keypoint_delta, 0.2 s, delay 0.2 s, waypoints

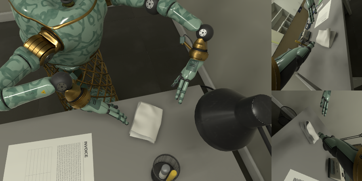R -115 653 308, -8 98 -18, 99 6 -9, 25, tips 47 87 63, 22 120 81, 4 128 86. L 196 661 454, 14 99 -8, 50 0 87, 24, tips 47 -87 62, 22 -118 85, 4 -129 86. Camera 1505, 0 84 55, 100 0 0

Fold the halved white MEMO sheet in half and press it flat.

done
